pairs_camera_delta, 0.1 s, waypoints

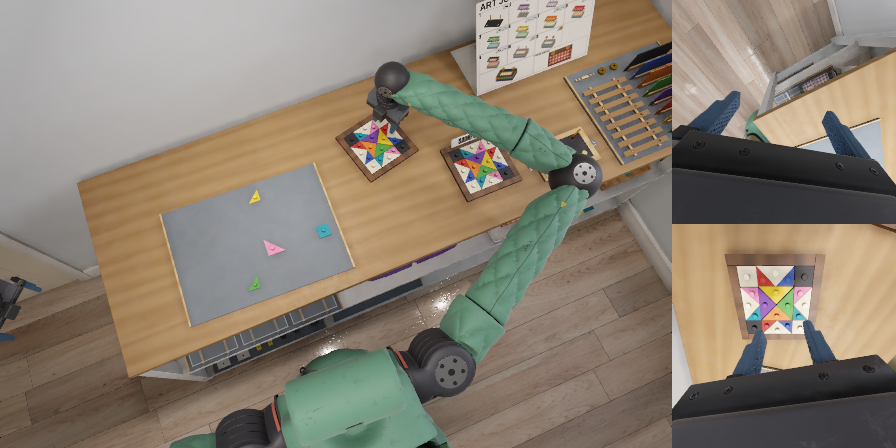R 141 -292 1435, 1 32 95, 75 62 -22, 50. L -744 210 1177, 1 32 95, 34 -89 30, 110. Camera 2222, -1 -32 -95

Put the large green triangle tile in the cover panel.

done
